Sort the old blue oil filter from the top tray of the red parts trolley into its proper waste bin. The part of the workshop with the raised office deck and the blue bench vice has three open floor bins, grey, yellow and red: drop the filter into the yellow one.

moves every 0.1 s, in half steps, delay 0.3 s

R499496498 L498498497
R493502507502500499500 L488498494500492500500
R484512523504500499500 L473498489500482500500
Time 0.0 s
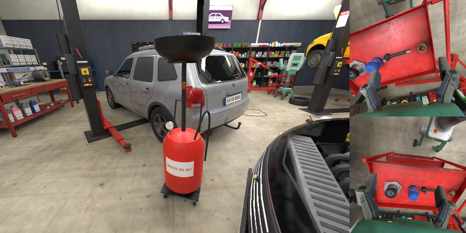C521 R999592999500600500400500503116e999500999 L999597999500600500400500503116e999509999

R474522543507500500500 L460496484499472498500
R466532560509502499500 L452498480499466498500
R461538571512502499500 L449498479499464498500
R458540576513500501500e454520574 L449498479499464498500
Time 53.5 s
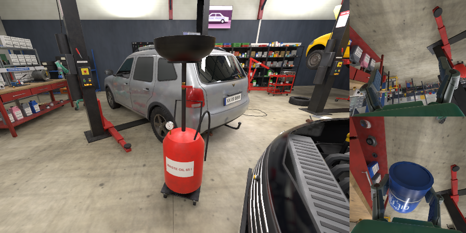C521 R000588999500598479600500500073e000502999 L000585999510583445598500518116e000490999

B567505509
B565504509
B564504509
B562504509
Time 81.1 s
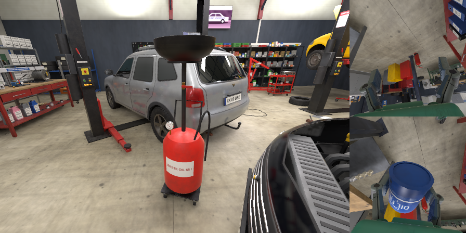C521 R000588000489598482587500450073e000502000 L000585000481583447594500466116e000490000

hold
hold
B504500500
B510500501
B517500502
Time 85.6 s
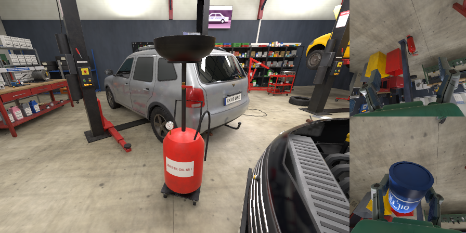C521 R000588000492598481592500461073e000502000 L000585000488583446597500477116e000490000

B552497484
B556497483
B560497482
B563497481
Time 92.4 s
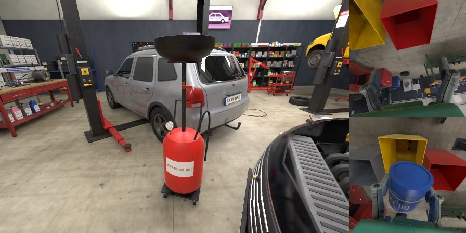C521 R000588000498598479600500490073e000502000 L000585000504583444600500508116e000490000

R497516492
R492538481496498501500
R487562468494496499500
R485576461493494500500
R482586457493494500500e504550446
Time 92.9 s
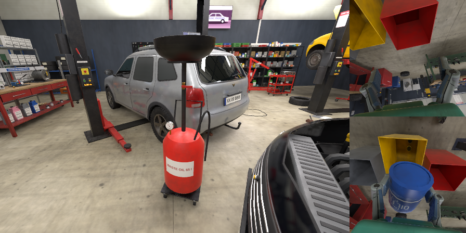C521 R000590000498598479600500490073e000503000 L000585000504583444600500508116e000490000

R482588454491496501500e503556444
R481588455491496501500e506558445
R481588455493494500500
R482590457493494500500
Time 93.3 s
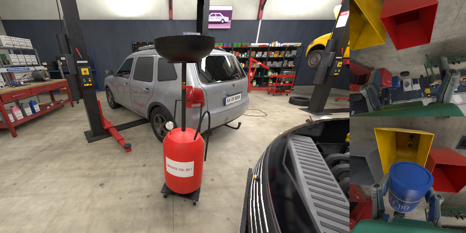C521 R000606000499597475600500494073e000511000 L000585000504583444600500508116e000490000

R482590457491494501500
R484590455491494501500
R485592457490494500500
R487594463490494500500e508584458
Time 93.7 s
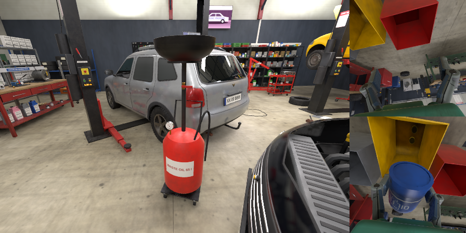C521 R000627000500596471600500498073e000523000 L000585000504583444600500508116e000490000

R486596466491496501500e508588463
R488596469494498502500e509596464
R491598472
R494598477497500499500
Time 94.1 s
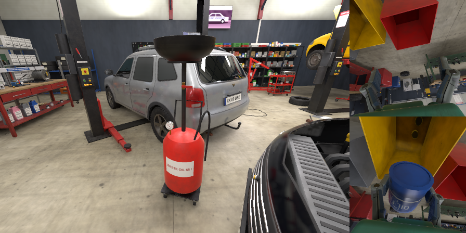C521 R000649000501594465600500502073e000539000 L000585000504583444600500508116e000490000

R496600483
R498602490
R500602493
R503600493
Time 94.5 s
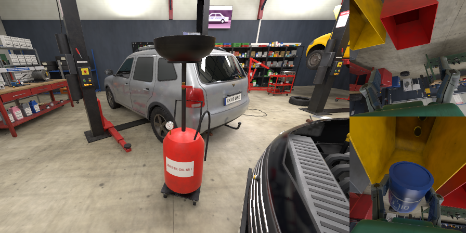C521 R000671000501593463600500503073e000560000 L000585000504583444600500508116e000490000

R503592493
R502576496
R501556497
R500528500
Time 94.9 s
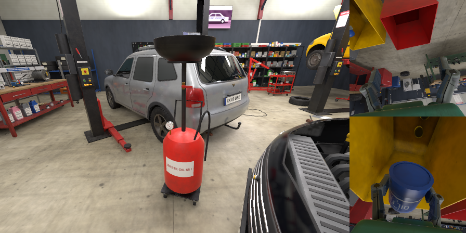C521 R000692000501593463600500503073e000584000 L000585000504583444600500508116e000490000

hold
hold
hold
hold
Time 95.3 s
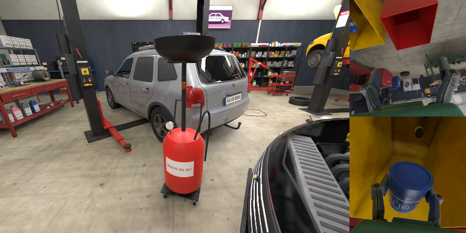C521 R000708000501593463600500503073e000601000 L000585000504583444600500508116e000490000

hold
R501492504
hold
R501492504
hold
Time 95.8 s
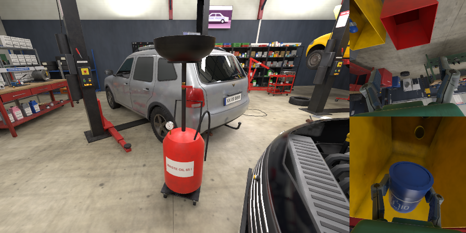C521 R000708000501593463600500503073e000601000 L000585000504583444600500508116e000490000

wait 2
R501494504500500500540
R501494504500500500540
R501494504500500500540
R502494503500500500539
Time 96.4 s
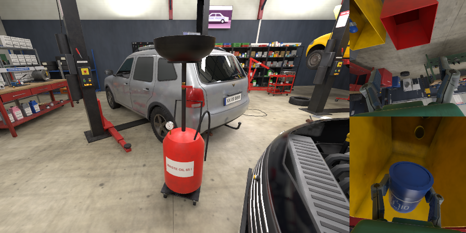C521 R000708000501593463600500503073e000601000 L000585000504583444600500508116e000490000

hold
R501498504
R501484504
R500462507
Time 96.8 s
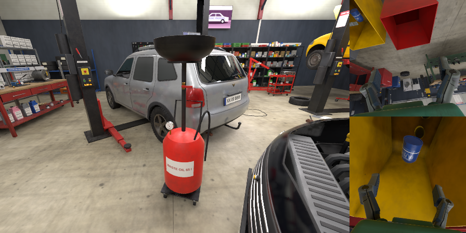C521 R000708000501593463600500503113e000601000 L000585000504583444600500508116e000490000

R500436510e479428488
R500416514e479406488
R503400518e482394491
R502392520
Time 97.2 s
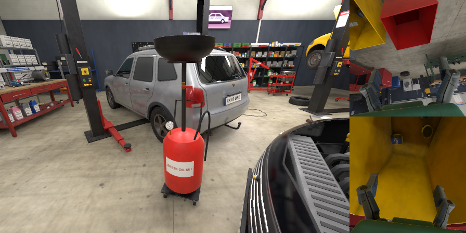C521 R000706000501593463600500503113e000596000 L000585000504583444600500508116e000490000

R502394523503500501500
R501400526507500500500
R499414527517500500500
R499432527528500502500
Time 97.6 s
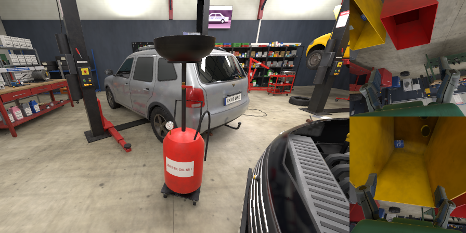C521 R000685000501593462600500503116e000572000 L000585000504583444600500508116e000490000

R501444529536500502500
R502448530539498500500
R502450530538498498500
R501454533538500498500
